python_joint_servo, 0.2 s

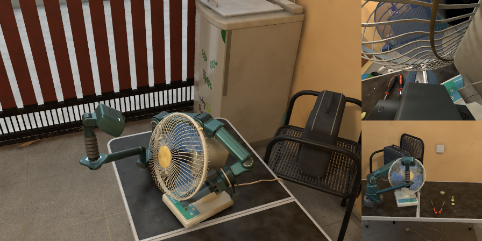R joints 20 60 53 120 -102 -37, 215 -267 129, -65 -67 -37, -57 74 -35, 24. Camera 544 -983 947, -36 76 -55, 90 43 0
arm.servo_j([0.350, 1.039, 0.929, 2.092, -1.778, -0.653])
arm.gripper.move(0.024)

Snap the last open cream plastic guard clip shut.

arm.servo_j([0.356, 1.032, 0.917, 2.107, -1.766, -0.638])
